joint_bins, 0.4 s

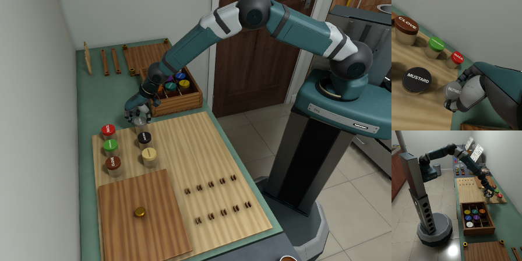R joints 61 61 72 15 -4, 406 -601 76, -8 6 -99, 53 -84 -9, 31, tips 15 14 124, 15 77 125, 6 44 72. Torso joints 750. Base. Camera 921 7 767, -60 -40 -70, -56 83 1

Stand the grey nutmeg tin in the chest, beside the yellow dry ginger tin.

130 100 138 145 126 41 128 129 128 129 127 128 128 128 125 128 128 128 128
